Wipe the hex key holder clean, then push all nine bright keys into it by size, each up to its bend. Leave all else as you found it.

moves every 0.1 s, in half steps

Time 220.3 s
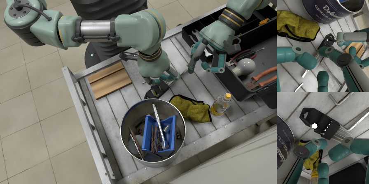C564 R501639328510600499573493568009t500500647i516509609m484510608e426577341 L528626329444569454435429474010t500500647i516490608m484490608e565596426

L502496498474532479500
L502496496474532479500
L504496496474530479500
L504496498474530477500
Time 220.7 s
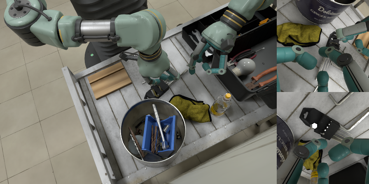C564 R501639328510600499573493568009t500500647i516509609m484510608e426577341 L528626328444569454423436499010t500500647i516490608m484490608e565595425

L504496498474530477500
L502496498474532477500
L502498498474532479500
L502496498474532479500
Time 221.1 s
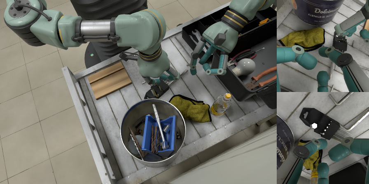C564 R501639328510600499573493568009t500500647i516509609m484510608e426577341 L529626327444569453417449524010t500500647i516490608m484490608e565594425

L504496498474530479500
L504496496474530477500
L504498496474530477500
L504498496474532477500
